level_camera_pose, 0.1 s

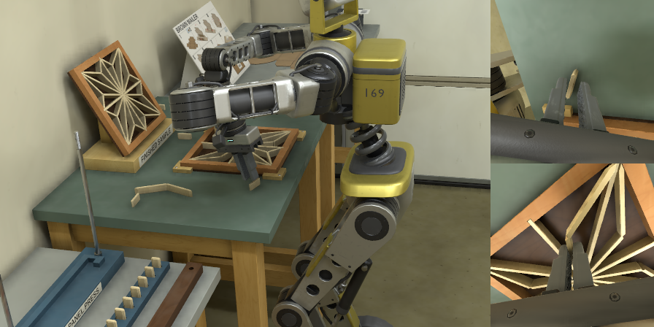R -111 768 1806, 2 100 -4, 63 2 78, 5. L -38 776 1553, 25 97 -5, -79 23 58, 16. Base. Camera 815, -3 43 90, 100 6 0
R472692701502600496563502578005 L490694638525597495421523558016 B500500500

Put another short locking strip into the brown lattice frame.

R472693702503600496562502578000 L491697638
